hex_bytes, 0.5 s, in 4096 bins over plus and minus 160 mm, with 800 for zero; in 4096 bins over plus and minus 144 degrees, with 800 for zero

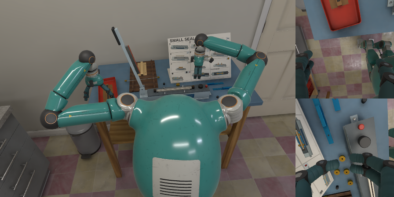R 251 712 995, -2 100 0, -17 -1 -99, 18, tips 0 -18 129, 12 17 131, -12 17 131. L -307 652 774, 0 100 0, 99 0 -11, 126, tips 0 75 145, 12 -74 147, -12 -74 147. Base. Camera 826, -5 66 75, 100 8 0

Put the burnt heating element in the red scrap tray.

768A4887F802803662DBC800800800800800800800800800800800800800800800000800800800800800800800800800800800800
